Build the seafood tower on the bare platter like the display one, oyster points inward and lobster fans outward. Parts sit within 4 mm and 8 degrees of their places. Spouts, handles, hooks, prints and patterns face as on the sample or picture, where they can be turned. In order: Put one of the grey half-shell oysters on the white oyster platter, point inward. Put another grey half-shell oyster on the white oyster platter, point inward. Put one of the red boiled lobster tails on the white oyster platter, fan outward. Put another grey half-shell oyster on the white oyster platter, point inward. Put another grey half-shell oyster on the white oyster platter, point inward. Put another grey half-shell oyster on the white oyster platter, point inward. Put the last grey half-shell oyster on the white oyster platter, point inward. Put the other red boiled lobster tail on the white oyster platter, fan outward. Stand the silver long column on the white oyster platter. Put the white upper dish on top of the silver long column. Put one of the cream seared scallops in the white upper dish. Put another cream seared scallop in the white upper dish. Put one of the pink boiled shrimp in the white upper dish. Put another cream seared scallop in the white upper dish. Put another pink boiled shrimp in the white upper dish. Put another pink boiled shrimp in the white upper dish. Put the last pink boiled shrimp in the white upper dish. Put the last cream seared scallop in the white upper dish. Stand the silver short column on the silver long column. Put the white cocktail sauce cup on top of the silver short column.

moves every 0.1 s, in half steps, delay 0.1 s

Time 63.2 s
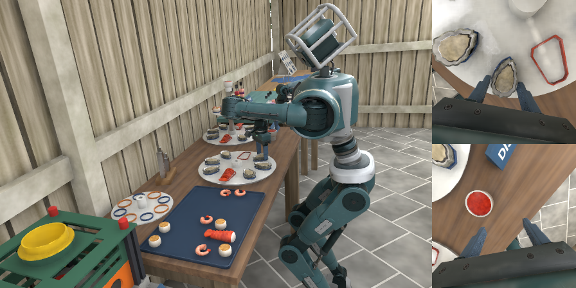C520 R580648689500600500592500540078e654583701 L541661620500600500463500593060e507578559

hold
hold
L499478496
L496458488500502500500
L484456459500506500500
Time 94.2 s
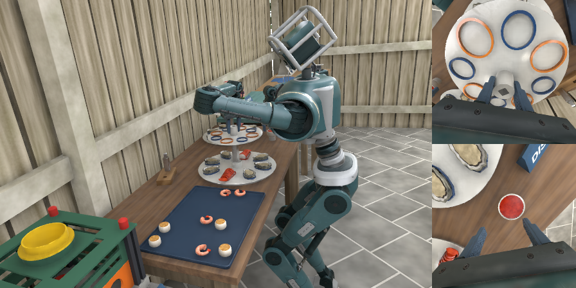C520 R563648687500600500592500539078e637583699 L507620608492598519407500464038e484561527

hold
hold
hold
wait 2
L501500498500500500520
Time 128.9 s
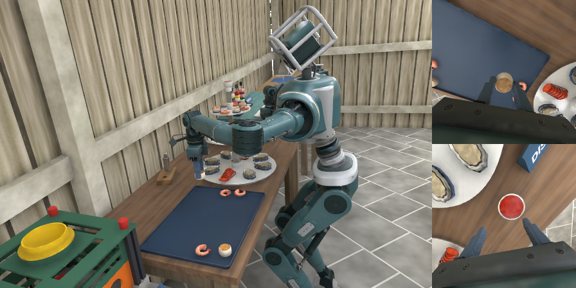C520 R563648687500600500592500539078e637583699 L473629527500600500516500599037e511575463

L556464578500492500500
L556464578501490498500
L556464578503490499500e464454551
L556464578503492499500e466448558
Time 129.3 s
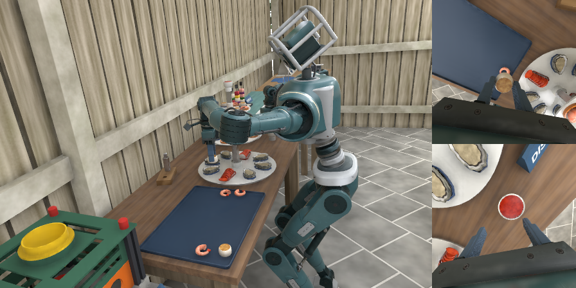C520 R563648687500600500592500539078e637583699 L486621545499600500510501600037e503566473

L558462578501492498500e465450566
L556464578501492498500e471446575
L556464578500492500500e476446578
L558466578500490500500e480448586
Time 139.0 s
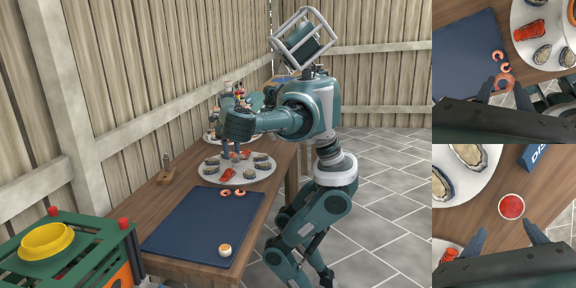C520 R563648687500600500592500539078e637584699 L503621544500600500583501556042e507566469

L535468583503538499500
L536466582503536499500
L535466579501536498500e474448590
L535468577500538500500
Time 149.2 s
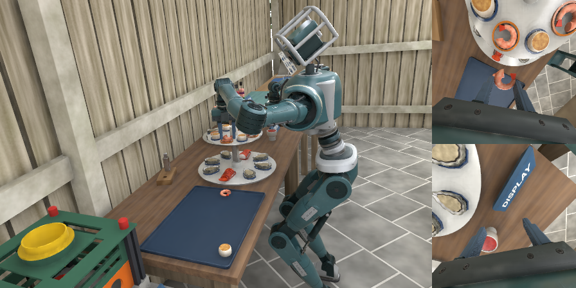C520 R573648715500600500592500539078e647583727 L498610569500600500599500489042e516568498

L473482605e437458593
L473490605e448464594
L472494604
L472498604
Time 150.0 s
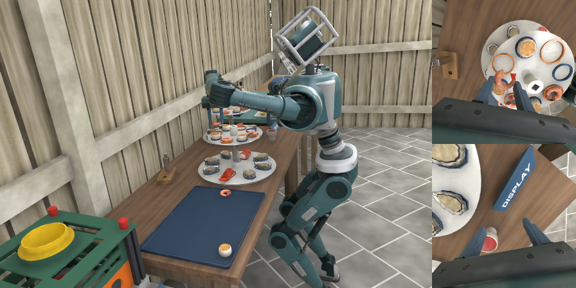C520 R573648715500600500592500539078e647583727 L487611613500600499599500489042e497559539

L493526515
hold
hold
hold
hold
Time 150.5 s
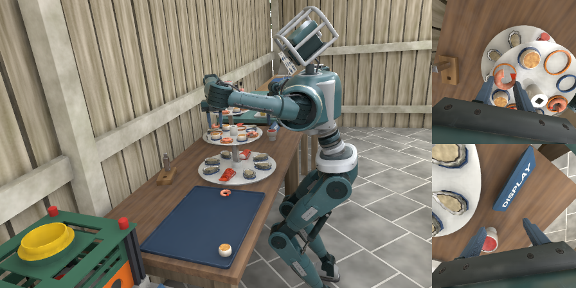C520 R573648715500600500592500539078e647583727 L486614615500600500599500490042e496561540

L500500500
L500504500
L499518496500504500500
L501534492500506500500e498508493
L500534494
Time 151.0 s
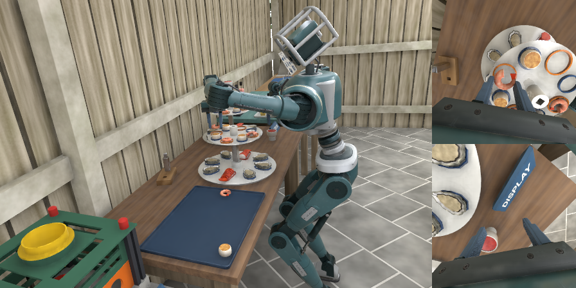C520 R573648715500600500592500539078e647583727 L486617614500600500599500488042e496562539

L501524498
L500512500
L500506500500500500512
hold
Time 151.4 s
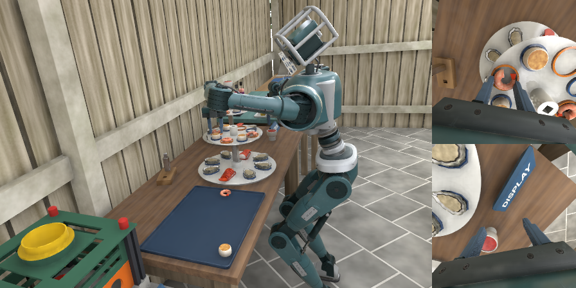C520 R573648715500600500592500539078e647583727 L486621614500600500599500487042e496563539

hold
hold
hold
hold
L499476496
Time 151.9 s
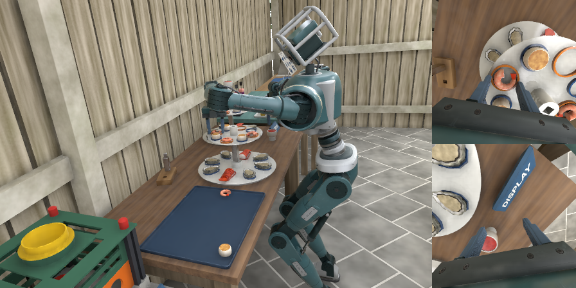C520 R573648715500600500592500539078e647583727 L486621614500600500599500487054e496564539

L501454485
L503444459500496500500
L505446428498494499506
L506464405500492500500
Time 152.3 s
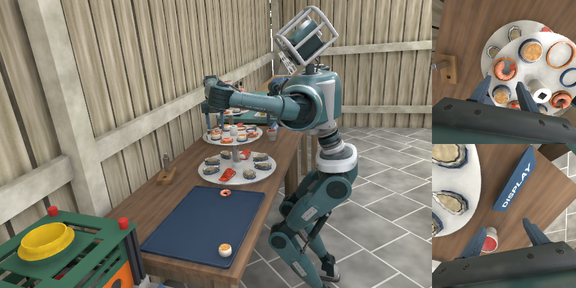C520 R573648715500600500592500539078e647583727 L487613610500600500599500488054e497561535

L508484395500492500500
L508502393498490499500
L508514393498490499500e546526406
L506522392500492500500e554534406
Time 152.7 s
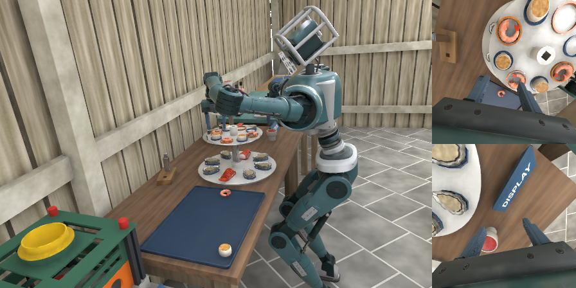C520 R573648715500600500592500539078e647583727 L489609584500600500600500496060e507564509

L508528395501492498500e558542414
L506538399498492499500e561544423
L506550405498492499500
L505562415500492500500
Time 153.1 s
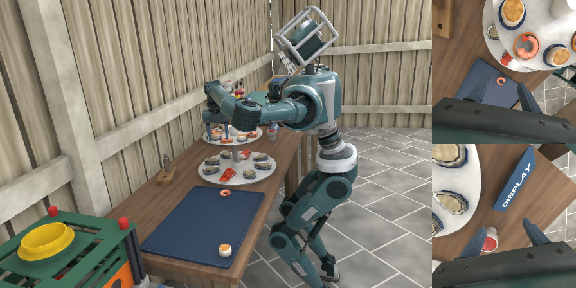C520 R573648715500600500592500539078e647583727 L490616561500600500600500502060e522574491

L505574422500494500500
L504584436498496499500
L503592453498496499500
L501600466500496500500
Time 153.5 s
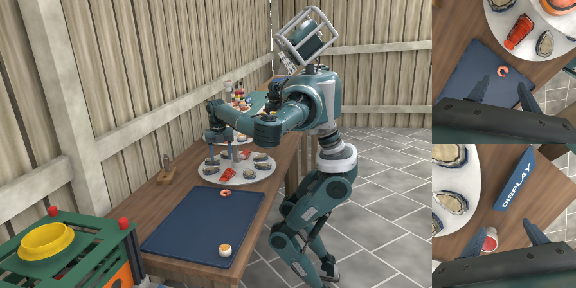C520 R573648715500600500592500539078e647583727 L492634545500600500600500506060e534583482

L501600477
L502582488
L501556496
L500528500
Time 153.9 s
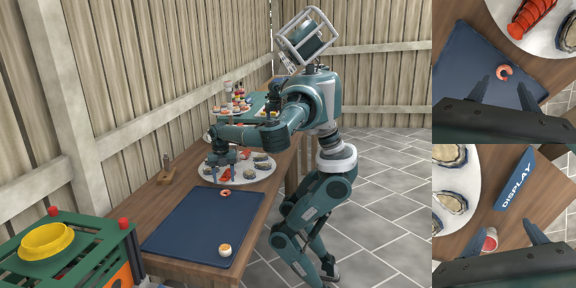C520 R573648715500600500592500539078e647583727 L492653541500600500600500508060e536585482

L500508500
hold
L500500500
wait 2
L499520502
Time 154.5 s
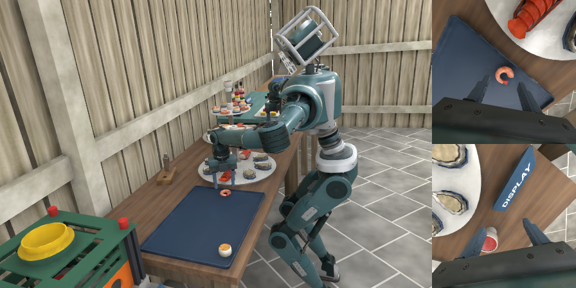C520 R573648715500600500592500539078e647583727 L492656541500600500600500508060e536585482

L501538503500498500500
L501540503
L500530500
L500516500
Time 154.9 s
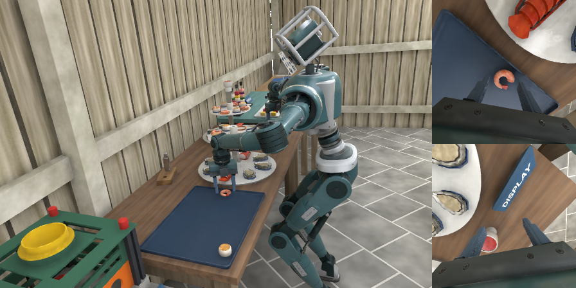C520 R573648715500600500592500539078e647583727 L492663541500600500600500508060e533585483

hold
L500500500
L500500500500500500481
hold
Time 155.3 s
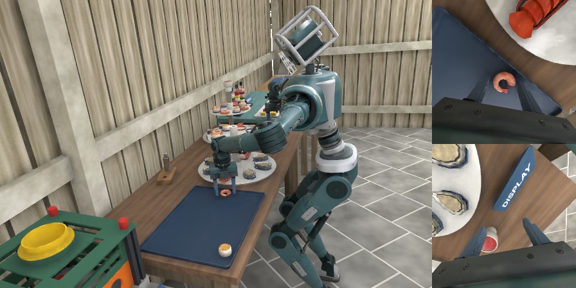C520 R573648715500600500592500539078e647583727 L492664541500600500600500508060e533585483

hold
hold
hold
hold
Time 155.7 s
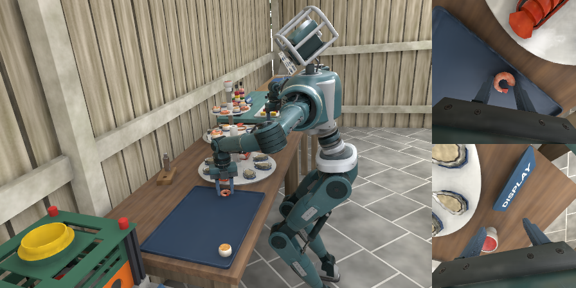C520 R573648715500600500592500539078e647583727 L492664541500600500600500508043e533585483

L500482500
L500462500
L501438504
L503416509
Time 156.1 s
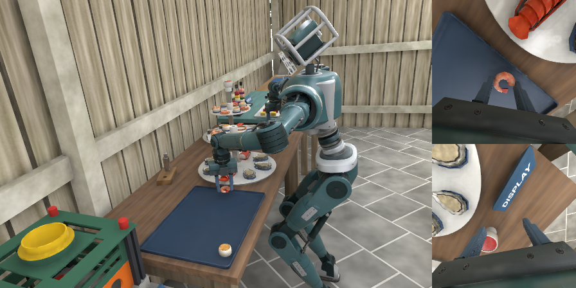C520 R573648715500600500592500539078e647583727 L492656542500600500600500509042e535585482

L506402515
L506402521
L509404530
L512406540500498500500
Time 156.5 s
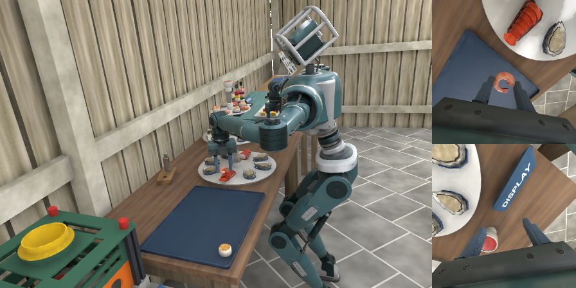C520 R573648715500600500592500539078e647583727 L494635546500600500600500509042e534583483

L515412551
L518420561498498499500e450452536
L521430570498496499500e445444545
L522436579500494500500e445444551
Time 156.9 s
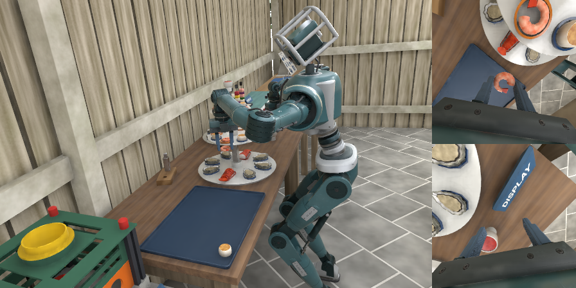C520 R573648715500600500592500539078e647583727 L497616560499600500599501511042e523574490

L524450586501496498500
L525460589501496498500
L528468594
L529476596502496501500
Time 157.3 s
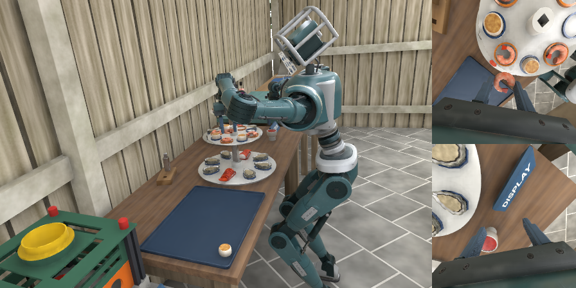C520 R573648715500600500592500539078e647583727 L503607580500600500599500514042e510563506

L528482598500494500500
L528484598e468452595
L527484597501496498500
L527484597502496501500
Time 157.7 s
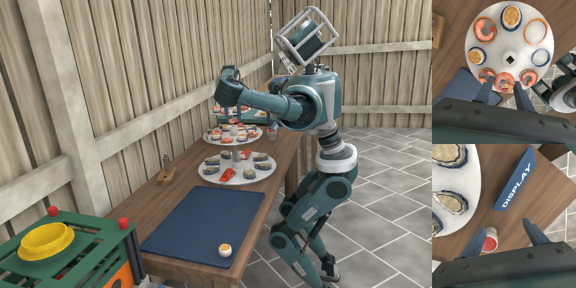C520 R573648715500600500592500539078e647583727 L509603602500600499598500517042e503553527

L528486598502496501500
L527496596502496501500
L523526582502496501500
L517556563e493508565
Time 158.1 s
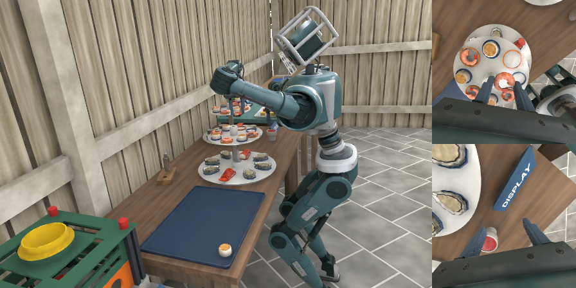C520 R573648715500600500592500539078e647583727 L515602620500600500598500520042e501549544

L508560534
L503548511
L502528501
L500510500
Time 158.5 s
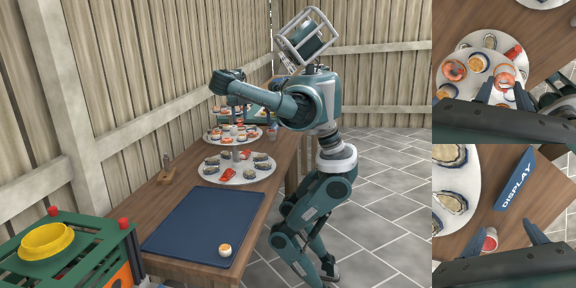C520 R573648715500600500592500539078e647583727 L516614627500600500598500521042e499552554

hold
hold
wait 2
L500518500500498500500
L499534502501496498500
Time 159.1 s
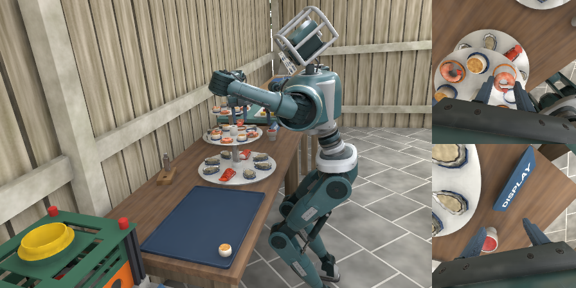C520 R573648715500600500592500539078e647583727 L516614627499600500598500521042e498553554

L499532502
L500522500500498500500
L500512500
L500506500500500500512
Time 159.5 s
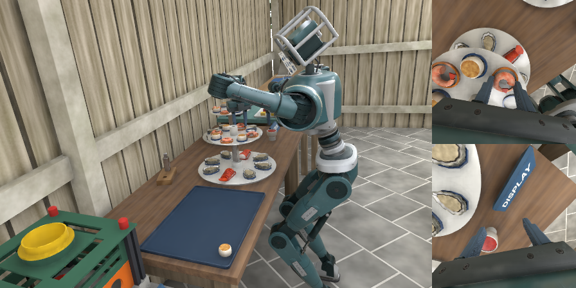C520 R573648715500600500592500539078e647583727 L516621627500600500597500523042e497555555

hold
hold
hold
hold
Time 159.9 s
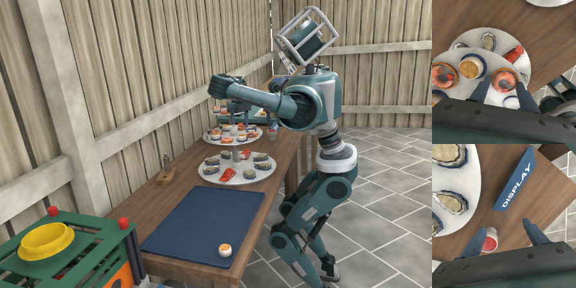C520 R573648715500600500592500539078e647583727 L516621627500600500597500523054e497555555

hold
R492496478494500498500 L499478497
R484494454489500494500 L499456489500502500500
R473490430485500493500 L494440466500504500500
R469490416482500492500 L490434442500508500500
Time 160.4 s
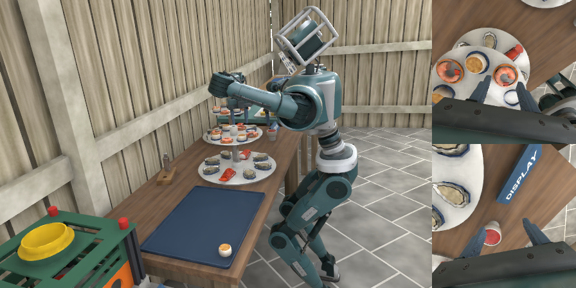C520 R570646705503600493592500539078e640584730 L516613624500600500598500521054e499552550

R475500429484500492500 L489450420500512500500
R482510452489500494500 L487472405498514499500e515502404
R491510476494500498500 L484490398498514499500e519514392
R496504492 L484504398500514500500e523528394
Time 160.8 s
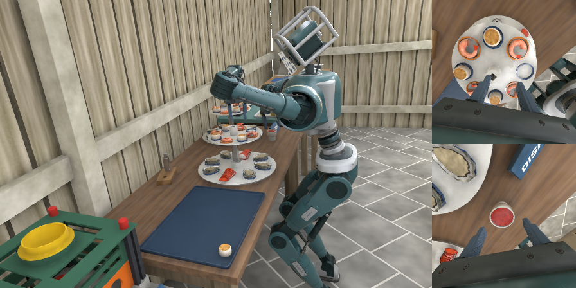C520 R565647694507599485592500539078e630586733 L513605604500600500599500512054e502553529

L484512398500516500500e528538396
L485518400498516499500e535544400
L485522400497514501500e543550403
L485524398497514501500e552554406
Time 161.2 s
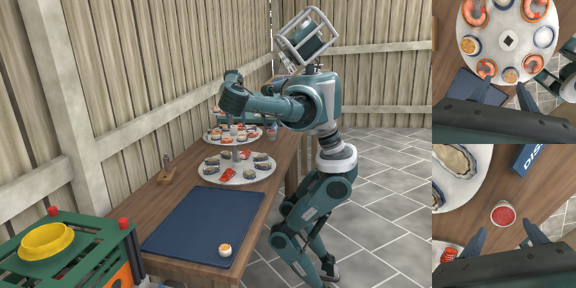C520 R565648694507599484592500539078e630586733 L509609581500600500600500500054e510563506

L485526400500514500500e563556413
R500500500 L484528402500514500500e571556420
L484526402498514499500
L484526402498514499500
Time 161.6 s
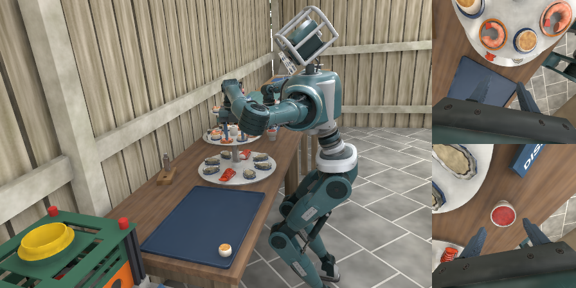C520 R565647694507599484592500539078e630586733 L506615559500600501599500489054e526575488

L482528401499514502500
L482526401499514502500
L483526399497514501500
L482526401497514501500e575544477
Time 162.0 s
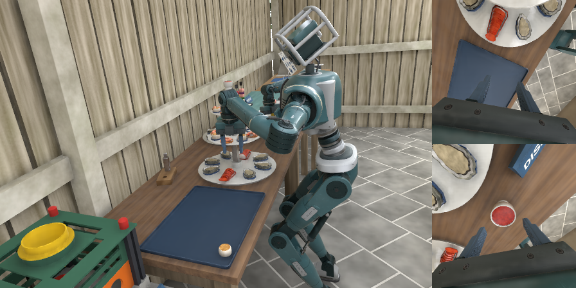C520 R565647694507599484592500539078e630586733 L503621536500600500598500478054e545587478

L482526401500514500500
L482528401500516500500e568520487
L483528399497516501500e563498489
L483526399497514501500e551492494
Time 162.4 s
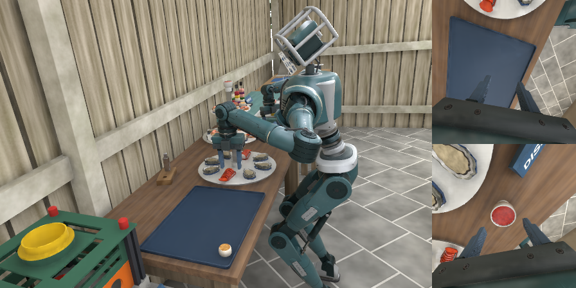C520 R565647694507599484592500539078e630586733 L500627514500600500595500467054e561592475

L482526401499514502500e541488497
L480526401499514502500
L482528401497514501500
L484530404498514499500
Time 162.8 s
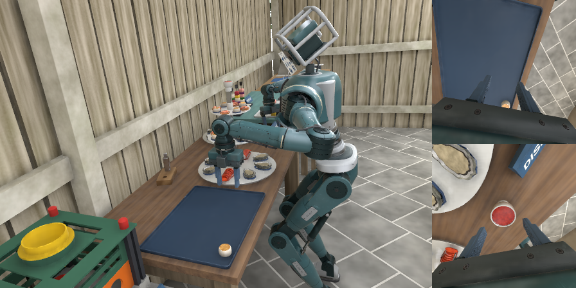C520 R565647694507599484592500539078e630586733 L496633492500600500591500458054e568590474

L482532403500514500500e506502500
L482534401499514502500e496506501
L482536403499514502500
L482540408498514499500
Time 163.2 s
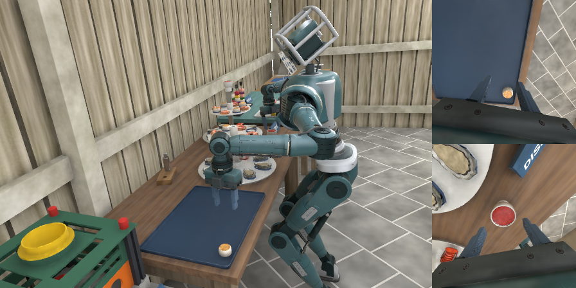C520 R565647694507599484592500539078e630586733 L493641470500600501586500448054e568590474

L484546410498514499500
L485552419499514502500e474502502
L487550443
L491540470497504501500
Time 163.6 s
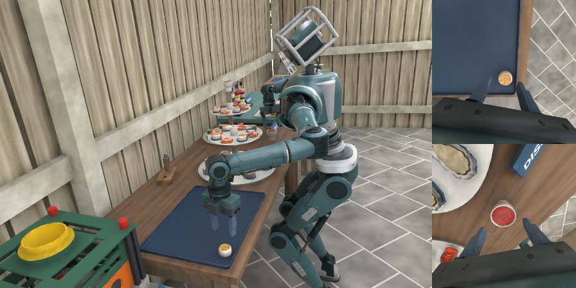C520 R565647694507599484592500539078e630586733 L491651452500600501581500441054e562590474

L495522490
L497508497500502500500
L498502499
hold
